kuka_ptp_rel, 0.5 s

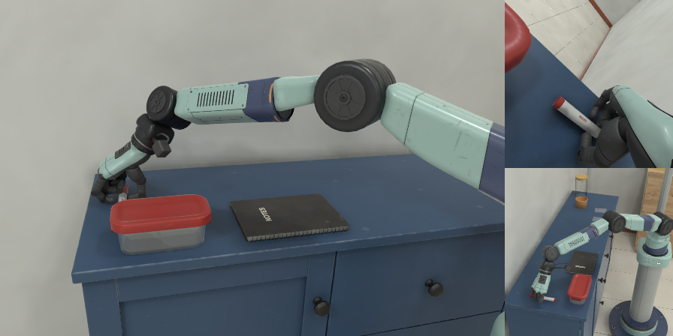R joints 48 74 3 28 25 50 -63, 629 -556 0, -1 -14 -99, 100 1 -1, 14, tips 17 26 106, 17 67 108, 6 43 74, -10 40 66, -21 39 59. Camera 570 279 406, -25 -90 -37, -97 25 3

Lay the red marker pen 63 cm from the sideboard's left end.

PTP_REL {A1 0.01, A2 0.03, A3 0.04, A4 0.13, A5 0.01, A6 -0.14, A7 -0.09}
GRIP(4.0)
SET_thumb({thumb_x -0.3, thumb_y 6.1, thumb_z -2.8})
SET_index({index_x 1.5, index_y -7.2, index_z -2.8})
SET_middle({middle_x 0.0, middle_y -0.1, middle_z -2.9})
SET_ring({ring_x 0.3, ring_y 0.1, ring_z -3.3})
SET_little({little_x 0.4, little_y 0.0, little_z -2.7})
